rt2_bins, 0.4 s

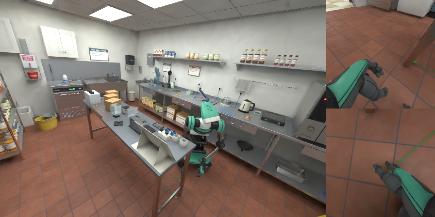R 287 -123 82, -9 80 -59, 39 -52 -76, 48, tips 69 88 87, 34 145 94, 5 157 97, -23 148 93, -49 123 84. L 425 -42 229, -2 -59 -81, -94 -27 22, 37, tips 15 -21 125, 23 -73 126, 7 -73 125, -10 -40 66, -22 -39 59. Base. Camera 1644 -588 1679, -92 -1 -38, -5 99 9

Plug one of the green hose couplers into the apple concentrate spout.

0 128 130 129 129 130 128 133 128 128 128 127 127 129 128 125 133 127 127 129 128 127 129 128 128 128 128 128 128 156 128 128 128 128 128 128 128 128 128 128 128 128 128 128 128 128 128 128
